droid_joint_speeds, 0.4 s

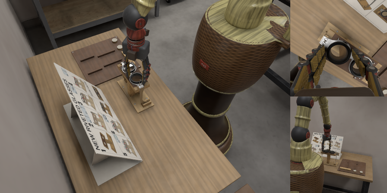R joints 8 16 39 96 0 28 -42, 536 -74 165, 1 0 -100, 56 -83 1, 65. Torso joints 416. Base. Camera 860 465 858, -34 -49 -80, -83 56 1

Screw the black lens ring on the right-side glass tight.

[0.00, 0.00, 0.00, 0.00, 0.01, 0.01, -0.75, 0.51, 0.000, 0.000, 0.000, 0.000]
